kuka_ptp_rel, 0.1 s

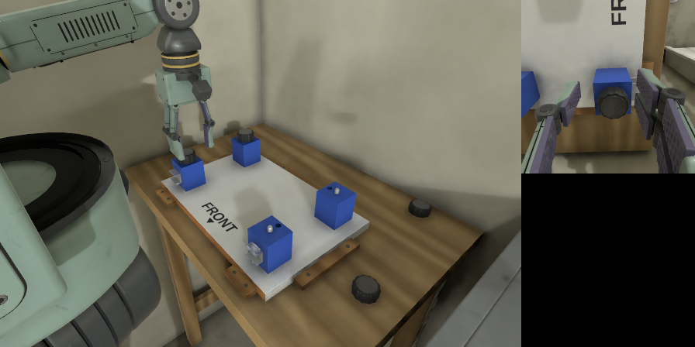R joints -97 104 73 115 70 99 84, 555 250 128, 0 1 -100, -96 27 0, 56. Torso joints 592. Base. Camera 214 -207 410, 65 54 -54, 63 -78 -2

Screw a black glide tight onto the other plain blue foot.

PTP_REL {A1 0.93, A2 2.18, A3 -0.15, A4 2.58, A5 -2.17, A6 -2.25, A7 -13.17}
